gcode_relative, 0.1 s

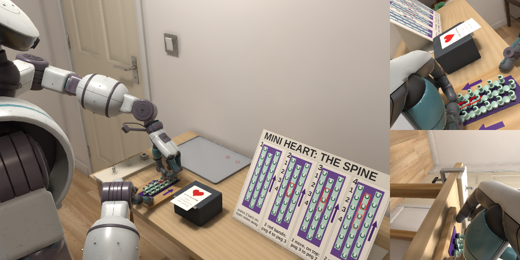R 463 191 29, 76 21 -62, -21 98 7, 43, tips 13 15 151, 21 103 154, 8 55 93. L 591 218 46, -5 -5 -100, -29 96 -3, 0, tips 24 -46 133, 27 -71 136, 8 -54 93. Camera 20 -893 832, 48 76 -44, 83 -55 -5

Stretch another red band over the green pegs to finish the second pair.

T1 G91 G1 X0.0 Y0.0 Z0.0 A0.0 B0.0 C0.0 S40.5
T2 G91 G1 X0.2 Y0.2 Z-1.2 A0.0 B0.0 C0.0 S0.3
